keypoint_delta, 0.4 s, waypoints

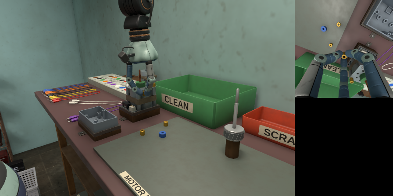R -16 177 610, 4 100 -1, -51 3 86, 8, tips 0 -11 147, 12 5 146, -10 6 146. Base. Camera 300, -1 31 95, 100 5 0

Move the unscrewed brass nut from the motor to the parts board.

R528551458470500505508499496t500511495i488492492m512493493
